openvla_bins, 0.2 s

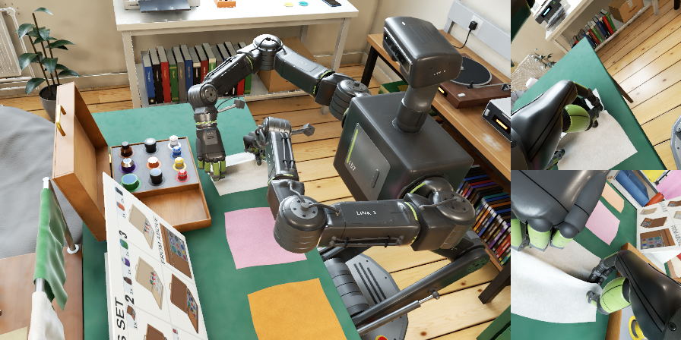R -114 6 1199, -7 72 69, 28 67 -68, 16, tips 15 33 123, 24 64 125, 6 63 124, -9 40 61, -21 39 58. L 18 -27 1220, -8 72 69, 30 68 -67, 0, tips 17 -60 117, 24 -64 124, 5 -39 119, -10 -43 56, -22 -42 51. Base. Camera 1635, 8 -72 -69

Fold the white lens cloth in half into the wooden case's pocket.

128 128 128 128 128 128 93 128 126 128 128 132 128 128 130 128 128 128 128 128 128 128 128 128 128 128 128 128 0 128 128 128 128 128 128 128 128 128 128 128 128 128 128 128 128 128 128
